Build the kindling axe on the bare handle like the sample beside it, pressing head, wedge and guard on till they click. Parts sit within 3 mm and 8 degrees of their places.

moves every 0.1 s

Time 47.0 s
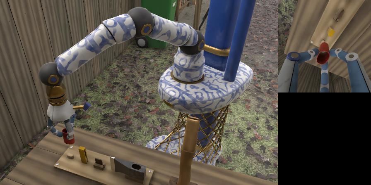C535 R433652401500600500466500406028t500475646i518510645m482511645e500560436

R532459486i493493496
R537461484
R539463483
R539464483501500499500
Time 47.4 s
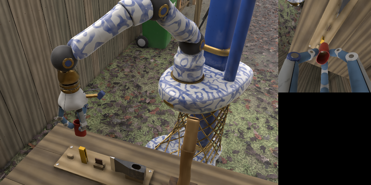C535 R450633393500600500466500406028t500475646i518510645m482510645e513546436

R540465482
R540465482
R540464482t500510496m507492497
R540464483
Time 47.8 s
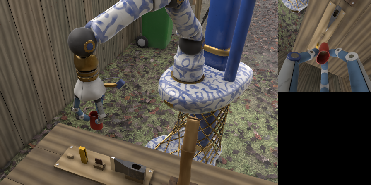C535 R467618386501600501466501406028t500475646i518510645m482510645e525536438

R540465483
R540465482
R540464482
R539464483
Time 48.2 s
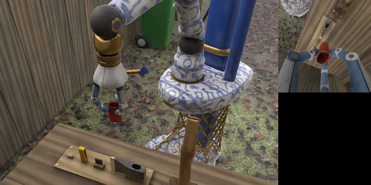C535 R482605379501600501466501406028t500475646i518510645m482510646e534530440

R539465483
R540465482
R540465482501500499500
R541466482
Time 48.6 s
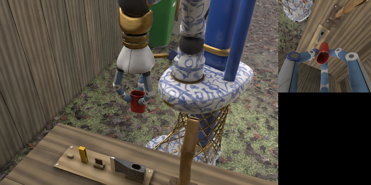C535 R501588371501600502466502406028t500475646i518510645m482510646e541528440

R542470481
R545476481
R547482480i494493497m507492496e517505488
R547490479
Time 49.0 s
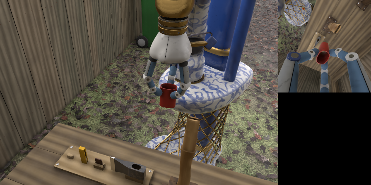C535 R521578362501600502466502406028t500475646i518510645m482510646e547529437

R545497480
R536501484
R525502489
R513501495
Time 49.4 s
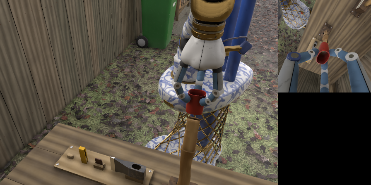C535 R535579356501600502466503406028t500475646i518510645m482510646e553532432

hold
hold
hold
hold
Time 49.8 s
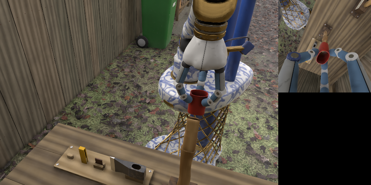C535 R535579356501600502466503406028t500475646i518510645m482510646e553532432

R497507498500506500500
R495514496500511500500
R497518497500508500500
R499517500
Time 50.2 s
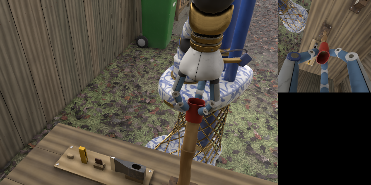C535 R534585355502600503456503410028t500475646i518510645m482510646e553533432

R500517501499501500500
R500520500
R500526500
R500531500
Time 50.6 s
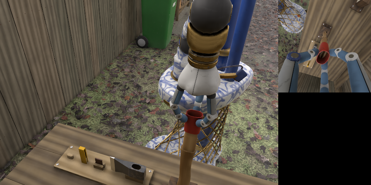C535 R534595355502600502456502410028t500475646i518510646m482510646e554532433

R500534500
R500533500
R500529501i495493497m506492496
R500522501t500508497i496495498m504494497
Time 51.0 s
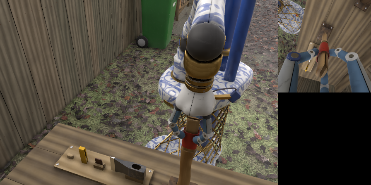C535 R534609355502600502456502410028t500475646i518509646m482510646e554532432

R501512500t500503499i499498499m502498499
Rt500499500i500501500m499500500
Rt500499500i501501500m499501500
Rt500498500i502501500m498501500
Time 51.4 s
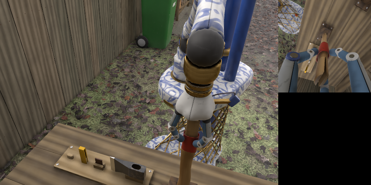C535 R534611355502600502456502410031t500473646i519511646m481511646e554533431

Rt500498500m498501500
Rt500494500i507503500m494503500
Rt500495500i507504500m493504500
Rt500498500i506504501
hold
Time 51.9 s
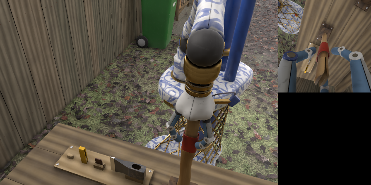C535 R534611355501600502456502410045t500468646i526514646m474514646e554533432

Rm498501501
Ri501501500
Rt500499500
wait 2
R499487501
R500472500
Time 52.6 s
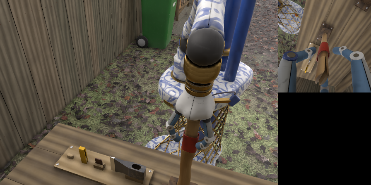C535 R534609355501600502456502410048t500468646i528516646m472516647e554532432

R500458501
R497454502t500497500i503502500m498502500
R484462509500499500500t500492500i507505500m493505500
R469475517500498500500t500490500i509506500m491506500
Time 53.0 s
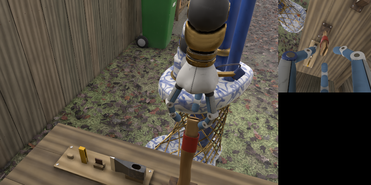C535 R532591356501600501456502410054t500465646i530517647m470517647e553531434

R459489524500497500500
R454500526500496501500e489492513
R453508526500495501500
R455514525501495501500i501500500
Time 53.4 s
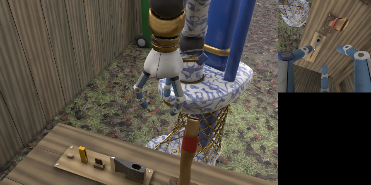C535 R513590367501600501462501408069t500457646i537522646m463521647e547527440

R460525523501496500500
R468536518500497500500
R477545513
R484550509
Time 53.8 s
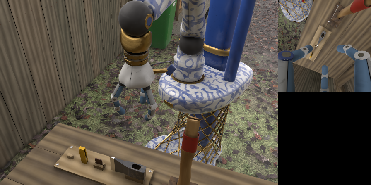C535 R500602374501600501466501406070t500457646i537521646m463522647e542527441

R491552505
R496553503
R498554502
R498554501
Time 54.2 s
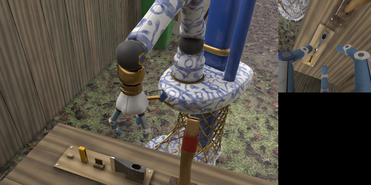C535 R496625376501600501466501406070t500457646i537521646m463522647e539531436

R498553501e495516481
R498553501
R499550501
R499546501
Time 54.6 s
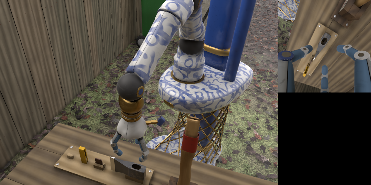C535 R496650377501600501465502406070t500457646i537521646m463522647e536539428

R499535501
R499525500
R500513500
hold
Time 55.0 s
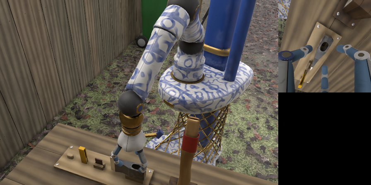C535 R495662377501600501465501406070t500457646i537521646m463522647e533545424

R500499501
hold
hold
hold
R499511500t500505500i496498500m505497500
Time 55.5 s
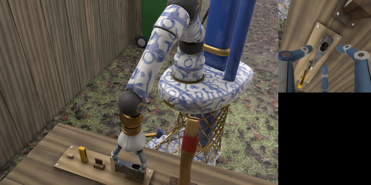C535 R495662377501600501465501406070t500457646i537521646m463522647e533545424

R499522500
R499526500500499500500t500505500i496498500
R500521500t500505499i494496499m506496498
R500512500t500515496i481489494m519489493
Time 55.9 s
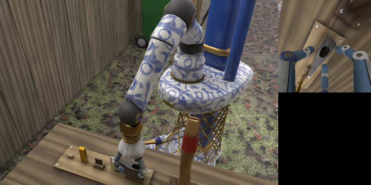C535 R495671378501600501466501406059t500463646i533519646m468518647e531550421

R500504500t500500501i499500500m499500500
Rt500496501m495503501
Rt500496502i505502503m497502503
Ri502500501
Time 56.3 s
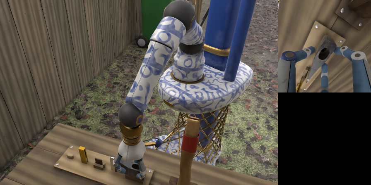C535 R495672378501600501466501406053t500465646i529517646m471517646e530551421

Rt500500501i501500500m503498500
Rt500499500m504498500
Rm504498500
hold
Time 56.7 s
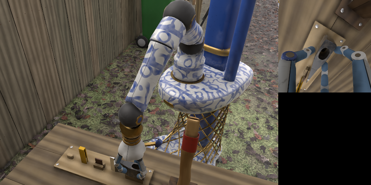C535 R495672378501600501466501406050t500464647i531518646m476514646e530551421

Rm504498500
Rm504498500
Rm504498500
Rm504498500
Rm504497500
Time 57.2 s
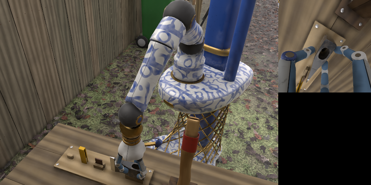C535 R495672377501600501466501406047t500464647i531518646m480512647e530551421

Rt500516495i482489493m517489491
Rt500531487i464479480m533480475
Rt500539478i456475466m541475459
Ri470480477m533475465
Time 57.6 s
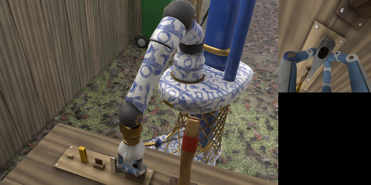C535 R495672377501600501466501406020t500470645i508511638m498511639e530551421

Rt500541475i481480484m523473474
Rt500540476i476480479m521473476
Rt500539478i476480479m526475470
Rt500538478i475479477
R501498500m527475468
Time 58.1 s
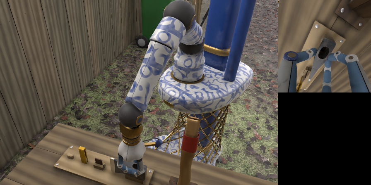C535 R495672377501600501466501406020t500471645i508511639m498511640e530551421

R501487500t500533482i480482483m522477475
R500473500t500529486i484484488m519479481
R501459500t500533483i480482483m522477476
R501454499t500536479i477480478m525475470
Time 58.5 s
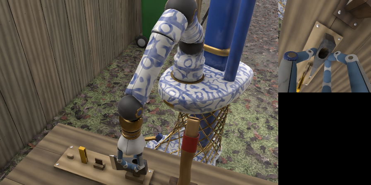C535 R495663377501600501466501406020t500471645i508511640m498511641e532545424

R503447498501500501500t500538478i475479476m527475467
R505444497
R506443497501500502500e517481514
R506445496
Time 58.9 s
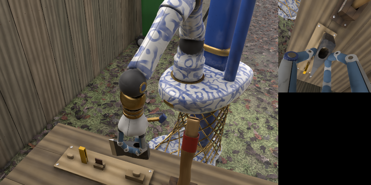C535 R497642376499600501466501406020t500471645i508511640m499511641e538536431

R506445496502500502500
R505444496
R506445496501500501500
R506445497501501501500
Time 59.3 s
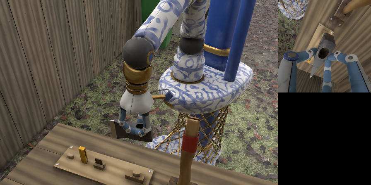C535 R499619374498600503466502406020t500471645i509511640m499511641e543530437

R506445497502501502500
R507445496
R508446495501500502500
R510447494501500502500
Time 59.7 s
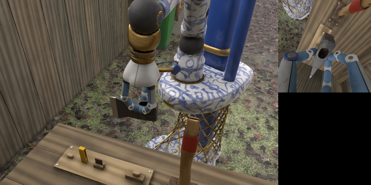C535 R502596372495600504466502406020t500471645i509511640m499511641e545527441

R518452490
R527460484501500501500
R537474479
R543487476
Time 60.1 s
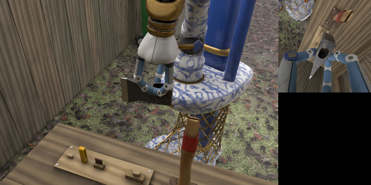C535 R512580366494600505466503406020t500471645i509511640m499511641e548529437

R543496476
R539499477
R531501482
R522501488
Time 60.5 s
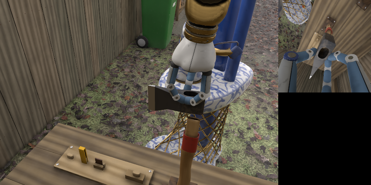C535 R529580356493600506466503406020t500471645i509511640m499511641e552534430

R511499495
hold
hold
hold
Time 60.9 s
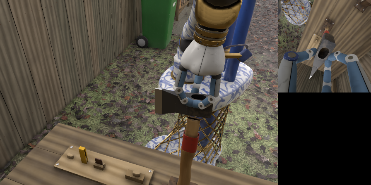C535 R532580355494600506466503406020t500471645i509511640m499511641e553535429

hold
hold
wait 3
R499504502501504502500
R498510502501508504500
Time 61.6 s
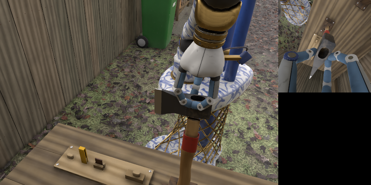C535 R531582355492599506462503408020t500471645i509511640m499511641e554535429

R498512501500506503500e509498502
R499511501e507497503
R500511502e504498503
R501512501e502499502
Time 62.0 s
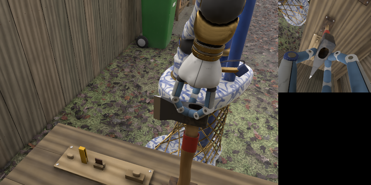C535 R531588355491599506459502409020t500471645i509511640m499511641e556534430

R501515501
R500518501
R500516501
R500514501t500530485i480484483m521479477
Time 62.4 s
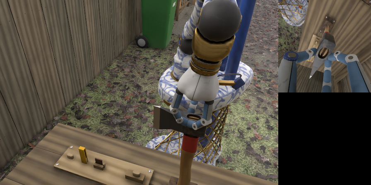C535 R531597355491599506459502409020t500471645i509511640m499511641e557533431

R500507501t500511497i492494496m508492494
Rt500499500i500500501m500500501
Rt500499500i501501500m499501500
Rt500499500i501501500m499501500
Rt500499499i501501499m499501499
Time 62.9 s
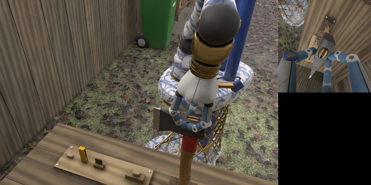C535 R531598355491599506459502409026t500468646i511513641m496513642e557533431

Rm499500499
Rt500499499
R500498500
R500490500
R501483501
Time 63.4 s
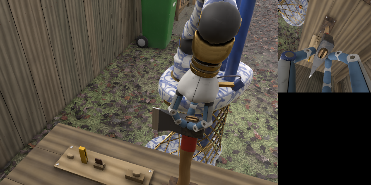C535 R531596355491599506459502409027t500467645i511513640m496513641e557533431

R504483504499498498500
R508489508498496495500t500500501i507501503m490501503
R511495510497495492500t500501501i511502505m482503504
R512499510497495492500t500502501i512502505m482503504
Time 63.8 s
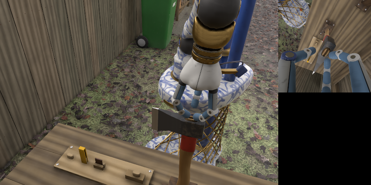C535 R534591358497600503463502407032t500467646i516513642m488513643e556530435

R507500507498496495500t500503501i509502504m487502503
R503500502i506501502m493501502
Rm496500501
R500500500
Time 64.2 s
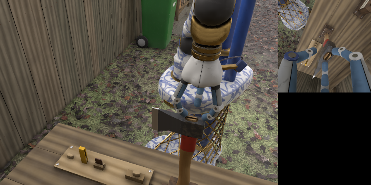C535 R536591359501600501466502406043t500470647i525515646m475515646e556528438

R500500501
R499504501m499500500
R499509501
R498511501500500499500
